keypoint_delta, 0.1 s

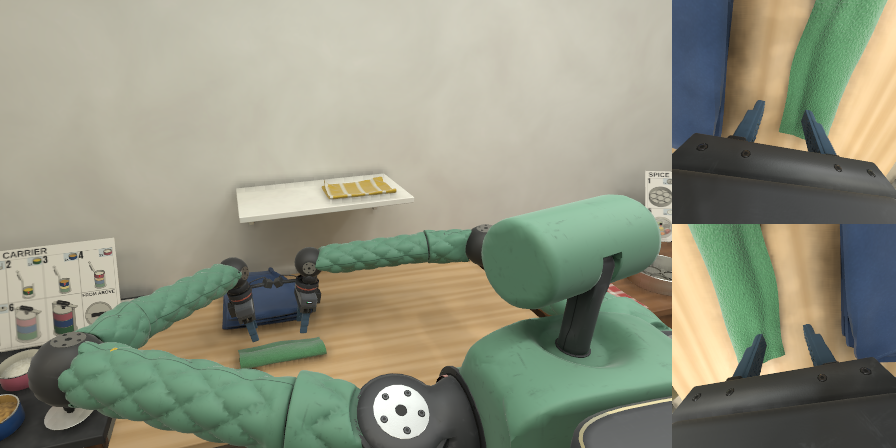R -124 791 1037, -16 98 -7, -25 3 97, 53. L -265 792 1003, 18 98 1, 25 -4 -97, 53. Base. Camera 850, -1 41 91, 100 2 0

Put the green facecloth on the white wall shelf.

R506498479497504510497498510 L506499477496503511496496511 B500500500
